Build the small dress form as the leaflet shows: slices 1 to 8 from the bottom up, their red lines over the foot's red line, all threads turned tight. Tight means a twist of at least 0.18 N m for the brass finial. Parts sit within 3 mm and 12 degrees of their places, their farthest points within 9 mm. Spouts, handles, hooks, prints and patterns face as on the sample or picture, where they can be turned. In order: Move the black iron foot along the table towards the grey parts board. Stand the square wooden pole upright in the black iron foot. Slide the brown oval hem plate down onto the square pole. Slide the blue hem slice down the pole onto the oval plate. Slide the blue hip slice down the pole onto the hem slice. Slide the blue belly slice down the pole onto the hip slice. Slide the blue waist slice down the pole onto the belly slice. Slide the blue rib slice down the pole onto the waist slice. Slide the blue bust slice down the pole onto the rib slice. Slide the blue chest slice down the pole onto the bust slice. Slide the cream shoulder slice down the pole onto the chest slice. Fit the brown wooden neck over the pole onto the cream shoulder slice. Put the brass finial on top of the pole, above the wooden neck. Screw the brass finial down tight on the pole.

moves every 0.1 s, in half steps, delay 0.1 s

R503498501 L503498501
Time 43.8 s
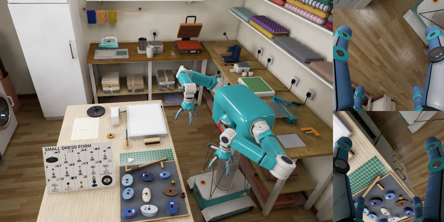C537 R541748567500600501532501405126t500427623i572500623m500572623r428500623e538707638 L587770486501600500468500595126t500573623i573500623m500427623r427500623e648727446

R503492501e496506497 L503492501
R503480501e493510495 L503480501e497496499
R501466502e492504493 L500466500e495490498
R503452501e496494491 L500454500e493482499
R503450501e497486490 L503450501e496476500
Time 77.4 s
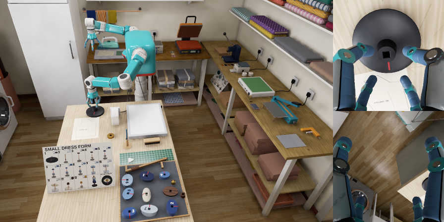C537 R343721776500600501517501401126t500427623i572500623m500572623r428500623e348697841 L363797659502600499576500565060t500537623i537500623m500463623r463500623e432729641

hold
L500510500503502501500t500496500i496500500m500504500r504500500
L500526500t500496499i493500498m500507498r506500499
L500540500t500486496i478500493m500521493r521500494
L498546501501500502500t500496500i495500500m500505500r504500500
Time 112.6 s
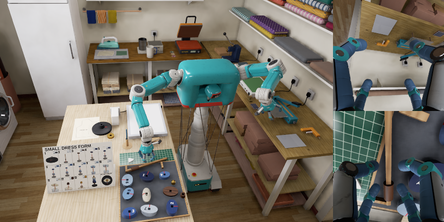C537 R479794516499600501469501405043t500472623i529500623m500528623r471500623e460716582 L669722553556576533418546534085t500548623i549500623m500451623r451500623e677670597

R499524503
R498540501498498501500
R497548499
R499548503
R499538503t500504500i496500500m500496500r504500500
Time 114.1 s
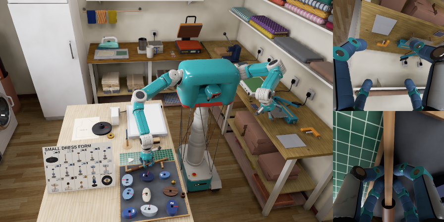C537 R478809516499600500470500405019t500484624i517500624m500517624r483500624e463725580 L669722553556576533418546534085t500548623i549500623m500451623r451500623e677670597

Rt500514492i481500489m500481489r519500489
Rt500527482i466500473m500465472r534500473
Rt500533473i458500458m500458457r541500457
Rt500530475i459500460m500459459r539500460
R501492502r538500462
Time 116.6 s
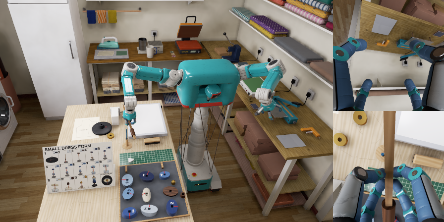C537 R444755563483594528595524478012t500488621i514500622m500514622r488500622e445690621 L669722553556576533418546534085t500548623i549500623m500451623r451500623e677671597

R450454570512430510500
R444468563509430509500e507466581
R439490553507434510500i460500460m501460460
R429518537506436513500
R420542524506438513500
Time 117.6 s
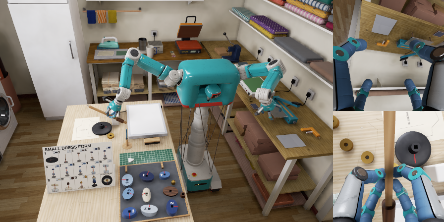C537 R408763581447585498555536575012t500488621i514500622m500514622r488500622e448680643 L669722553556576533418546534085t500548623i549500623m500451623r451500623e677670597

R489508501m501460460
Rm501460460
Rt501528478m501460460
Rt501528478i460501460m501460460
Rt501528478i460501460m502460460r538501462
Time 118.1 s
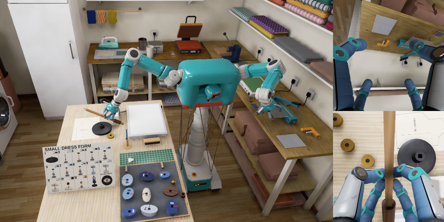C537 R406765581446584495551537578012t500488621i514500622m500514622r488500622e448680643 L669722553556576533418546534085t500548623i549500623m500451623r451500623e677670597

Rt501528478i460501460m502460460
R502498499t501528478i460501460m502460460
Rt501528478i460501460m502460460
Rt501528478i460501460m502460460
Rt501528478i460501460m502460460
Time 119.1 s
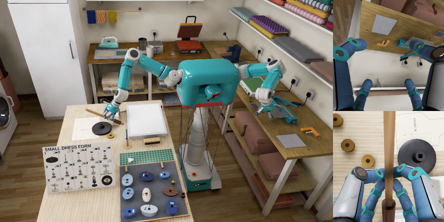C537 R406765581444583495550539577012t500488621i514500622m500514622r488500622e448680643 L669722553556576533418546534085t500548623i549500623m500451623r451500623e677670597

R474488529497500530500m502460460r538501463
R473488531497502535500m502460460r538501463
R473490536496502538500t501528478i460501459m502460459r538501462
R475492535496502538500t501528478i460501459m502460459r538501462
R477494534496502538500t501528479m502460460r538501463
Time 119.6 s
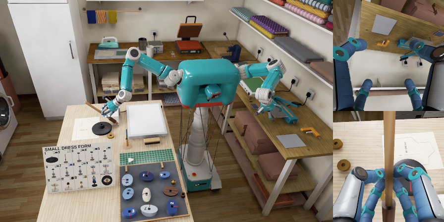C537 R398762589422563493537554576012t500488621i514500622m500514622r488500622e448679645 L669722553556576533418546534085t500548623i549500623m500451623r451500623e677670597

R478498533495502538500t501528479m502460460r538501463
R479500535495500540500t501528479m502460460r538501463
R481504534497500539500t501528478i460501459m502460460r538501463
R481506534496502538500t501528478i460501459m502460460r538501463
R481510534496502538500t501528478i460501459m502460460r538501463
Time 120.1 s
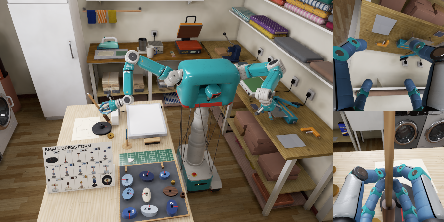C537 R392762598405531492516566573012t500488621i514500622m500514622r488500622e446683638 L669722553556576533418546534085t500548623i549500623m500451623r451500623e677670597

R483512533497502539500t501528479i460501459m502460460r538501463
R485516532498502537500t501528479i460501459m502460460r538501463
R486518529498502532500t501528479i460501459m502460460r538501463
R490520521497500521500t501528479i460501459m502460460r538501463
R496520511499500512500t501528479i460501459m502460460r538501463
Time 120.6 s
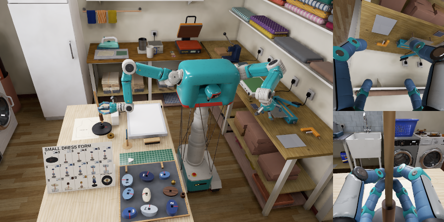C537 R388766606400500492494570571012t500488621i514500622m500514622r488500622e442696625 L669722553556576533418546534085t500548623i549500623m500451623r451500623e677670597

R498518505t501528479i460501459m502460460r538501463
R499516503t501528479i460501459m502460460r538501463
R501514502t501528479i460501459m502460460r538501463
R500512500t501528479i460501459m502460460r538501463
R500508500t501528479i460501459m502460460r538501463
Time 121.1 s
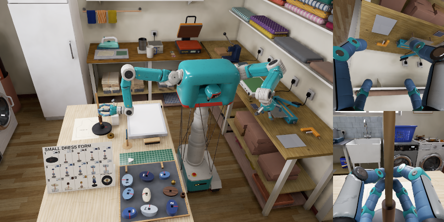C537 R388771606400497492492570571012t500488621i514500622m500514622r488500622e442701621 L669722553556576533418546534085t500548623i549500623m500451623r451500623e677670597

R500504500t501528479i460501459m502460460r538501464
R501502502t501528479i460501459m502460460r538501464
Rt501528479i460501459m502460460r538501464
Rt501528479i460501459m502460460r538501464
Rt501528479i460501459m502460460r538501464
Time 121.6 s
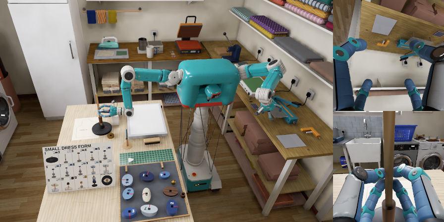C537 R388772606400497492492570571012t500488621i514500622m500514622r488500622e442702621 L669722553556576533418546534085t500548623i549500623m500451623r451500623e677670597

R498498501498500501500t501528479i460501459m502460460r538501464
R498502501t501528479i460501459m502460460r537501464
R500508500t501528479i460501459m502460460r537501464
R501512502t501528479i460501459m502460460r537501464
R500516500t501528479i459501458m502460460r537501464
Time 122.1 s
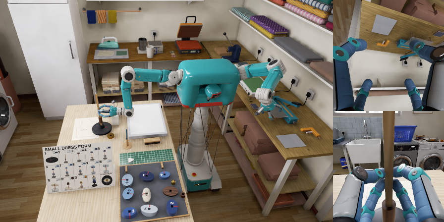C537 R388772606400495492491570570012t500488622i514500622m500513622r488500622e441703620 L670722553556576533418546534085t500548623i549500623m500451623r451500623e677670597

R500520500t501528479i459501458m502460460r537501464
R502526499t501528479i459501458m503460460r537501464
R501528497t500530476i460500461m500460461r538500462
R501530497
R501532497
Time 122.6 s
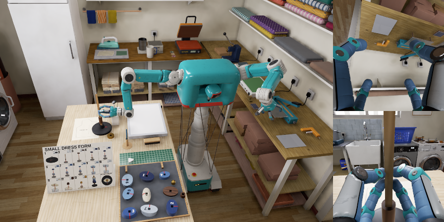C537 R387773607400494492490571570012t500488622i514500622m500513622r488500621e441705619 L670723553556576533418546534085t500548623i549500623m500451623r451500623e677670597

R501534497
R501534497
R501534497
R501534497
R501534497
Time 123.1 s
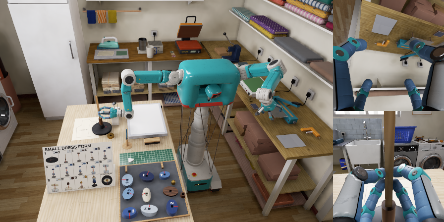C537 R387776607401494492490571570012t500488622i514500622m500513622r488500621e441708617 L670723553556576533418546534085t500548623i549500623m500451623r451500623e677670597

R503534496e504522480
R503534496
R503538496
R501542497
R493504499499500498500
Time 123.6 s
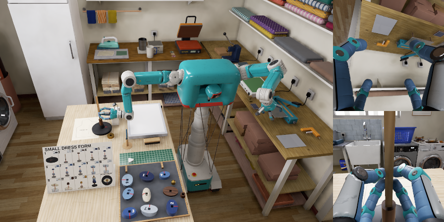C537 R387778607401492492489571570012t500488622i514500622m500513622r488500621e442711615 L671723553556576533418546534085t500548623i549500623m500451623r451500623e677670597

hold
hold
hold
hold
hold
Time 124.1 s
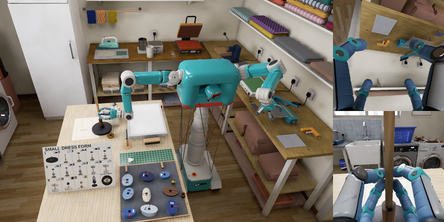C537 R387777607401492493489571570012t500488621i514500622m500513622r488500621e442709616 L670722553556576533418546534085t500548623i549500623m500451623r451500623e677670597

R498500501
hold
hold
hold
R498498501
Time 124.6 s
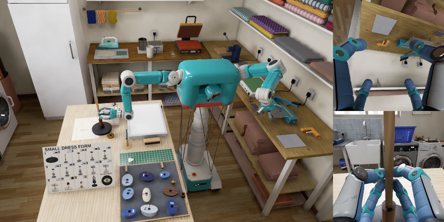C537 R387777607401493492490571570012t500488621i514500622m500513622r488500621e442709616 L670722553556576533418546534085t500548623i549500623m500451623r451500623e677670597

hold
hold
hold
R500498500500500500500
hold
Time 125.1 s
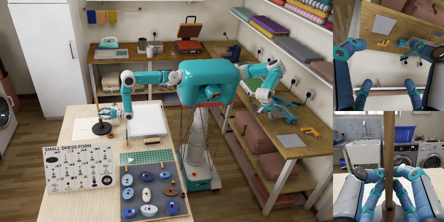C537 R387777607401493492490571570012t500488621i514500622m500513622r488500621e442708616 L669722553556576533418546534085t500548623i549500623m500451623r451500623e677670597

hold
hold
hold
Rt500518489i473500482m500473482r525500483
Rt500502499i497500499m500497499r503500499
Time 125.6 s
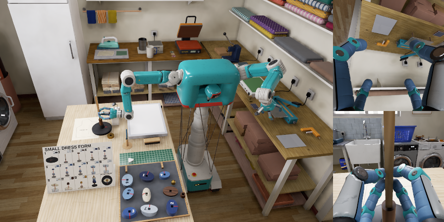C537 R387777607400494492490571570012t500488621i514500622m500513622r488500621e442708616 L669722553556576533418546534085t500548623i549500623m500451623r451500623e677670597

Rt500499500i501500500m500501500r499500500
Rt500498500i502500500m500502500r498500500
Rt500497499i503500499m500502499r498500499
Rt500493500i507500500m500506500r493500500
Rt500485500i513500499m500513500r485500500
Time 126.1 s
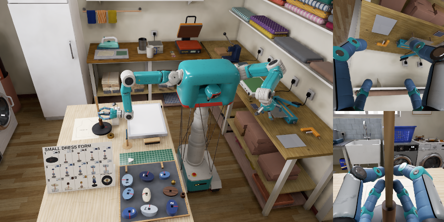C537 R387777606401493492490571570019t500484622i518500623m500517622r485500622e442708616 L669722553556576533418546534085t500548623i549500623m500451623r451500623e677670597

Rt500486501i512500500m500515500r483500501
R499498503t500493500i507500500m500508500r491500501
Rt500499501m500503501r497500501
Rm500499501
hold
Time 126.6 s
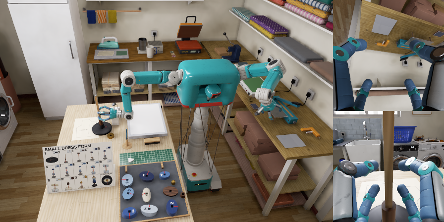C537 R387777607401493492490571570044t500472623i529500623m500529623r471500623e442709616 L669722553556576533418546534085t500548623i549500623m500451623r451500623e677670597

hold
hold
R507498501500500496500
R519498502501500488500
R537488502502502477500
R554480500502508468500t500496500i504500501m500504500r496500500
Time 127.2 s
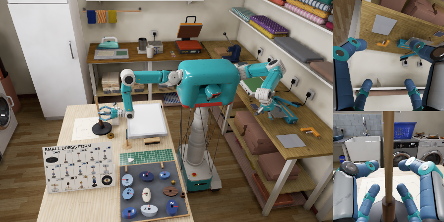C537 R391777607400502493497571571043t500472623i529500623m500529623r471500623e442704619 L669722553556576533418546534085t500548623i549500623m500451623r451500623e677670597

R570480492501522466500t500487500i512500501m500513500r488500500
R581486480498536470500t500479500i520500500m500520500r480500500
R590492471496552473500t500475500i525500500m500526500r475500500
R596496468496564478500t500479500i522500500m500522500r478500500
R601498465492568479500
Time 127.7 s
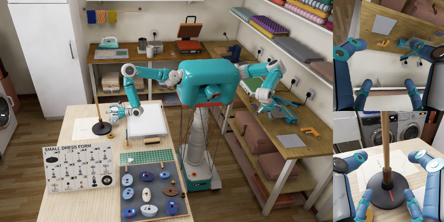C537 R413775602409529529541568561096t500444624i554500624m500554624r446500624e443698620 L669722553556576533418546534085t500548623i549500623m500451623r451500623e677670597

R603498469490570480500i507500499m500507499
R604498471488572481500
R605498472488570484500
R607498473484570486500
R607498473482568487500
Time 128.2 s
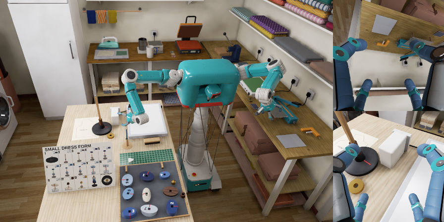C537 R442775595448547571576563513108t500439624i561500623m500561623r440500623e446702606 L669722553556576533418546534085t500548623i549500623m500451623r451500623e677670597

R606500472481570489500e513502469
R605502468480570492500
R600504459479570495500
R595508448479570497500
R586512435478570500500
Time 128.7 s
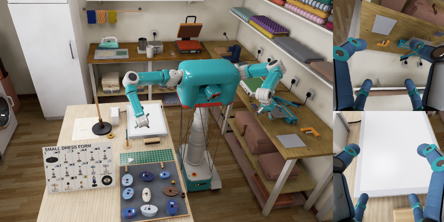C537 R471778585501564577569555453109t500439624i561500623m500561623r440500623e449703600 L669722553556576533418546534085t500548623i549500623m500451623r451500623e677671597

R579514425479570502500
R572518415480570505500
R567520406480568510500
R565522398481568512500
R565522396482568513500e517508471
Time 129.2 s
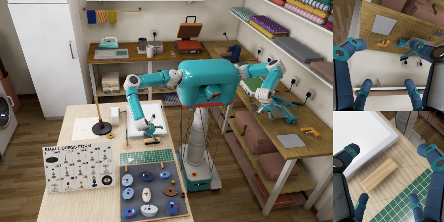C537 R491784560537578550521545413109t500439624i561500623m500561623r440500623e452707594 L669722553556576533418546534085t500548623i549500623m500451623r451500623e677671597

R564522395486570516500e524504463
R565522392487570518500
R562524391489568519500
R561522389492568520500
R557522391494566519500
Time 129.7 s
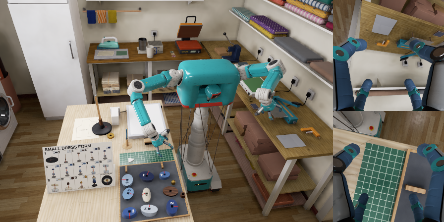C537 R507790533544588517464535413109t500439624i561500623m500561623r440500623e458709585 L669722553556576533418546534085t500548623i549500623m500451623r451500623e677671597

R549520402495560518500
R537514426496544515500
R522506454498528510500e538500468
R508502480500514504500
hold
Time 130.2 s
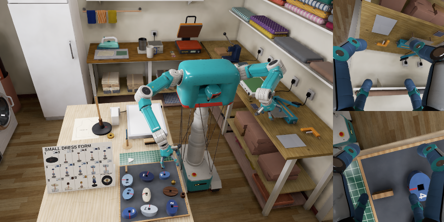C537 R517795512535594498428525435109t500439624i561500623m500561623r440500623e472712572 L669722553556576533418546534085t500548623i549500623m500451623r451500623e677670597

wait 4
R499496503
hold
R499496503
hold
hold
B501500500
B508500500
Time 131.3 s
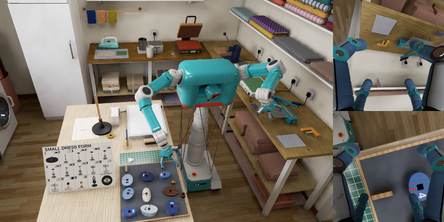C537 R517795512535594498428525435109t500439624i561500623m500561623r440500623e472712572 L669722553556576533418546534085t500548623i549500623m500451623r451500623e677670597

B521500500
B536500500
B547500500
B555500500
B558500499
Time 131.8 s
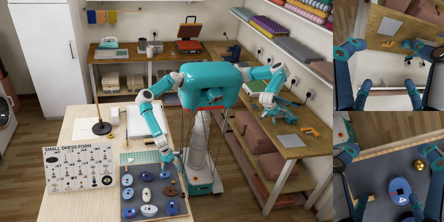C537 R520795495535594498428525435109t500439624i561500623m500561623r440500623e475712552 L672723536556576533418546534085t500548623i549500623m500451623r451500623e681670577

B557500499
B551500499
B541500499
B528500499
B513500500
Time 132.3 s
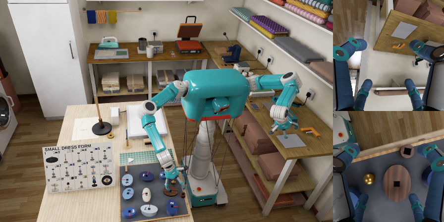C537 R524795469535594498428526436109t500439624i561500623m500561623r440500623e479711529 L677723509556576533418546534085t500548623i549500623m500451623r451500623e685670554

hold
hold
hold
hold
hold
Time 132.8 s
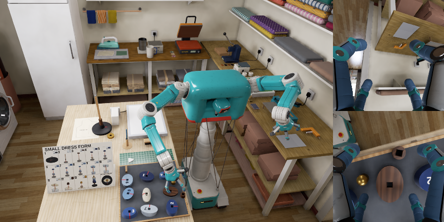C537 R525795468535594498428525436109t500439624i561500623m500561623r440500623e479712528 L677723508556576533418546534085t500548623i549500623m500451623r451500623e685670553

hold
hold
hold
hold
R501510502
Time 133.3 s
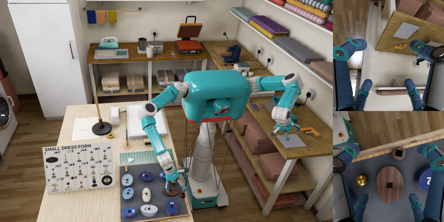C537 R525795468535594498428525436109t500439624i561500623m500561623r440500623e479712528 L677723508556576533418546534085t500548623i549500623m500451623r451500623e685670553

R502522499
R502534499
R502538499
R501536502
R501526502
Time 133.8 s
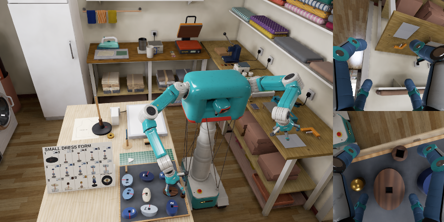C537 R525803468535594498428525436109t500439624i561500623m500561623r440500623e482718527 L677723508556576533418546534085t500548623i549500623m500451623r451500623e685670553

R501514502
R500506500
hold
hold
R499498503
